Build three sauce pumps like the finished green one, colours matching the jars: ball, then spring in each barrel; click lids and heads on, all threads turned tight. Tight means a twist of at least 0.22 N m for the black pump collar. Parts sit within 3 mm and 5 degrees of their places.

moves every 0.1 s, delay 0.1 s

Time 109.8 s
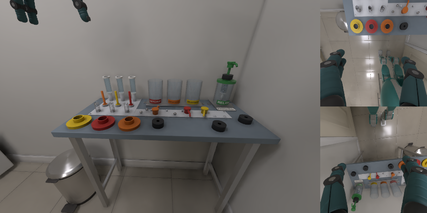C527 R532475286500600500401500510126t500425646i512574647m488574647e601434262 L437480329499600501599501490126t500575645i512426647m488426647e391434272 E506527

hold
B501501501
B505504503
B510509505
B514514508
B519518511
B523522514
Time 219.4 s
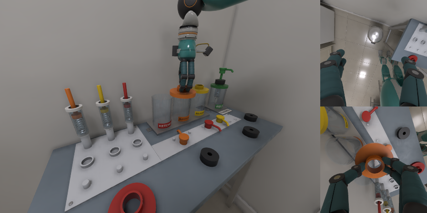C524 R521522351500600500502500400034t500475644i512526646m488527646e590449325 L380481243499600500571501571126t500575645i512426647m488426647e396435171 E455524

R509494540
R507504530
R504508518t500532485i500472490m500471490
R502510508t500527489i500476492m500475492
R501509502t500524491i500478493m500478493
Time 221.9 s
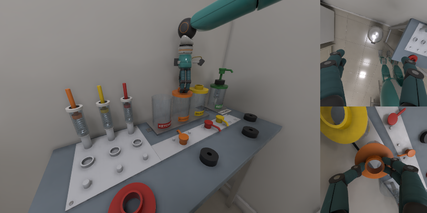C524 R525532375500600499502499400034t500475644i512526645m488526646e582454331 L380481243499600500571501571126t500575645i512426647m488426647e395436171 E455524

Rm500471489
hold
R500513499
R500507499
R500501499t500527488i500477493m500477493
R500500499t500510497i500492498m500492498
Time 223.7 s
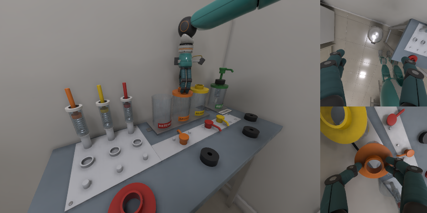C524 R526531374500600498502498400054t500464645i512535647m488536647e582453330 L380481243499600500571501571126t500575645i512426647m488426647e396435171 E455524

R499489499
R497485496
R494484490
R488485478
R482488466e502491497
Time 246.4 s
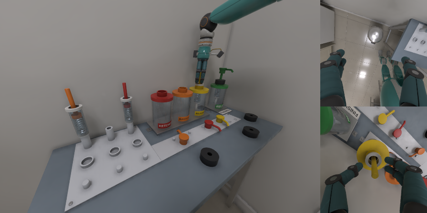C524 R548522389497600498468497405050t500466645i512533646m488533646e588451327 L380481243499600500571501571126t500575645i512426647m488426647e396435171 E455524

R459474480
R456479475t500499500i500501500m500501500
R454484472500500499500
R454487470e485492504
R454490469
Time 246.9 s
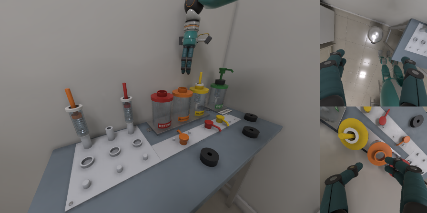C524 R527510378498600498468498405051t500466645i512533646m488534646e583448328 L380481243499600500571501571126t500575645i512426647m488426647e396435171 E455524

R454491468
R455493467
R455495467500500500500
R455496467
R455497467e469494504
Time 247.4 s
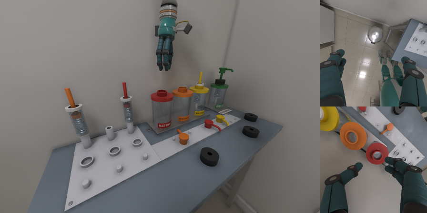C524 R503505360498600499468498405051t500466645i512534646m488534646e572445331 L380480243499600500571501571126t500575645i512426647m488426647e395435171 E455524

R455498467500500500500
R455498468
R454502468
R453502469500500500500e458498499
R453504470e455498496
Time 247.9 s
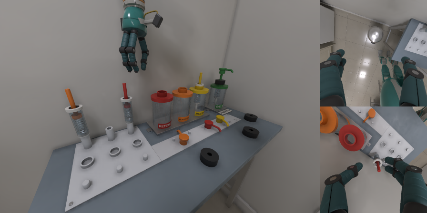C524 R478505342499600499468499405051t500466645i512534646m488534646e553444333 L380481243499600500571501571126t500575645i512426647m488426647e396435171 E455524

R452506472e454501494
R452509474
R452514476
R452518481501500500500
R454523485
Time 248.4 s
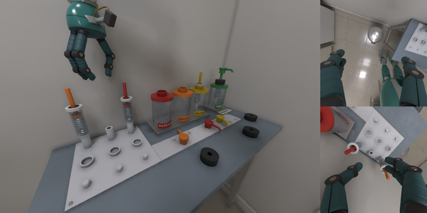C524 R452509327500600499468499405051t500466645i512534646m488534646e527445329 L380481243499600500571501571126t500575645i512426647m488426647e395435171 E455524

R461527492e460517484
R470525498e469516486
R481521501e481513490
R491515501
R497508501
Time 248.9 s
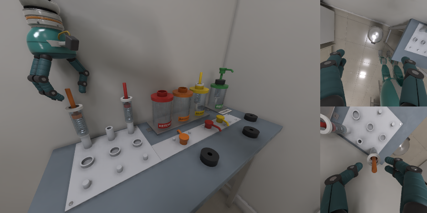C524 R434522323500600499468500405051t500466645i512534646m488534646e508454321 L380481243499600500571501571126t500575645i512426647m488426647e396435171 E455524

R499507500
R500504500
R500502500
hold
hold
R501508501t500502500i500498500m500498500
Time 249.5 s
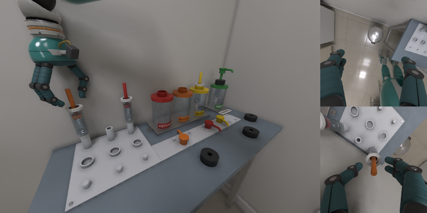C524 R433525323500600500468500405051t500466645i512534646m488534646e507456321 L380481243499600500571501571126t500575645i512426647m488426647e396435171 E455524

R501515502t500511498i500492499m500492499
R500519501500500499500t500504500i500497500m500497500
R500516501t500512498i500490499m500490499
R500511500t500502502i500496501m500495501
R500504500t500502502i500496501
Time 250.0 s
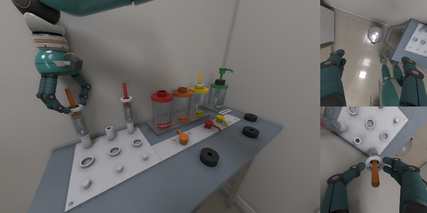C524 R433532324501600500467500405038t500473644i512528646m488528646e507460321 L380481243499600500571501571126t500575645i512426647m488426647e396435171 E455524

Rt500508498i500494499m500494499
R500502500t500524490i500483494m500484495
Rt500535481i500473489m500473489
Rt500534482m500473489
R500499500t500535482i500472489m500470489
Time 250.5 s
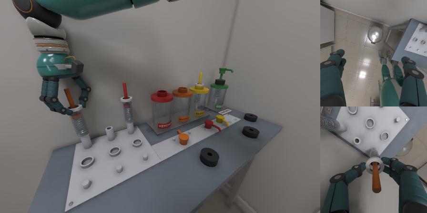C524 R433533324500600500467500405031t500477644i512524646m488526646e506461321 L380481243499600500571501571126t500575645i512426647m488426647e396435171 E455524

R500491500m500470488
R500482500
R500474500
R500471500
R500474500e501484498
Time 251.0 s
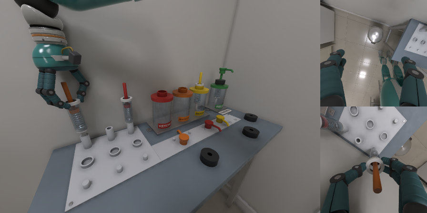C524 R433527324500600500468500405030t500477644i512524646m488526646e507458321 L380481243499600500571501571126t500575645i512426647m488426647e396435171 E455524

R501479501
R506481501
R512478501
R522471503
R529464506
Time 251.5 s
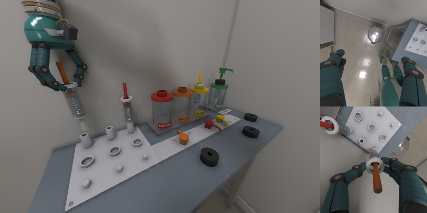C524 R436514324500600500468500405030t500477644i512524646m488526646e510450322 L380481243499600500571501571126t500575645i512426647m488426647e396435171 E455524

R535463510e536477511
R539466514499500500500e539479510
R542470518e541484510
R543473520e542488509
R544479522e542491507
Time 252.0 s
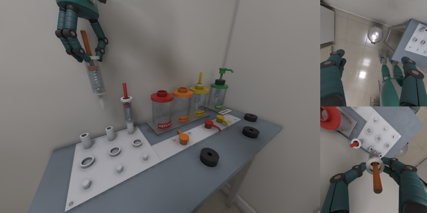C524 R455496330499600499468499405030t500477644i512524646m488526646e530440328 L380481243499600500571501571126t500575645i512426647m488426647e396435171 E455524

R545480524
R545483525499500500500
R545488526
R545490527
R545490528e536499498
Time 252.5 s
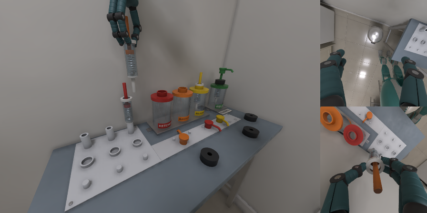C524 R479486343499600498468498405030t500477644i512524646m488526646e552437331 L380481243499600500571501571126t500575645i512426647m488426647e395435171 E455524

R545492528e535499496
R545493528e531502496
R546494530e528503496
R546497530499500500500e527504495
R546503529e525505495
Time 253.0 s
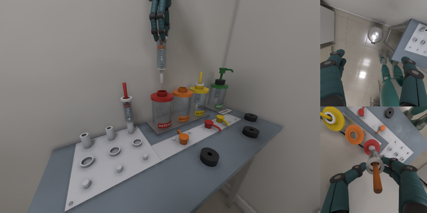C524 R503482359499600498468498405030t500477644i512524646m488526646e570438329 L380481243499600500571501571126t500575645i512426647m488426647e396435171 E455524

R544506528e522505495
R536510524
R527515519
R516516512
R507515505
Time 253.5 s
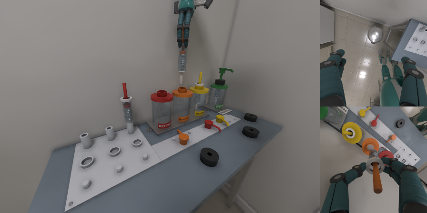C524 R524487372499600497468497405030t500477644i512524646m488526646e581441327 L380481243499600500571501571126t500575645i512426647m488426647e396435171 E455524

R502520501
R500526500
R500524500
R500518500
R500511500
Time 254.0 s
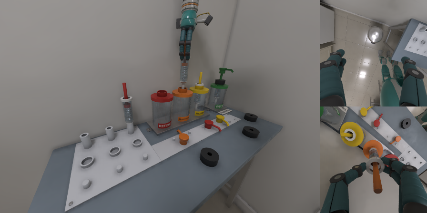C524 R526498374499600497468497405030t500477644i512524646m488526646e583444327 L380481243499600500571501571126t500575645i512426647m488426647e396435171 E455524

R499507500
hold
R500502499
hold
R500500500
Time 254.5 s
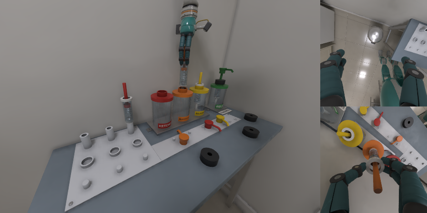C524 R526502374499600498468497405030t500477644i512524646m488526646e584445327 L380481243499600500571501571126t500575645i512426647m488426647e396435171 E455524

hold
hold
R500500500
R500502500
R501504501
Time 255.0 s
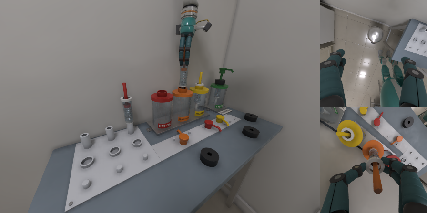C524 R526502374499600498468497405030t500477644i512524646m488526646e584445327 L380481243499600500571501571126t500575645i512426647m488426647e396435171 E455524

R501505501
R500505501
R500506500
R500506500
R500505500
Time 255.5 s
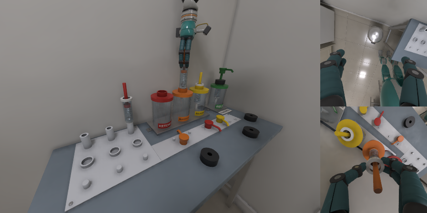C524 R526505374499600497468497405030t500477644i512524646m488526646e584446327 L380481243499600500571501571126t500575645i512426647m488426647e396435171 E455524

R500505500
R500506499
R500506499
R500505500
R500505500
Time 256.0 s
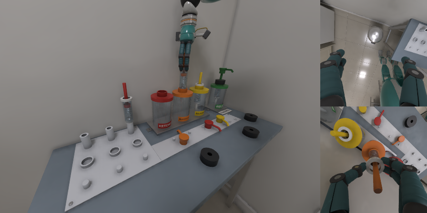C524 R526508374499600497468497405030t500477644i512524646m488526646e584447328 L380481243499600500571501571126t500575645i512426647m488426647e396435171 E455524

R500506500
R500506500
R500505500
hold
hold
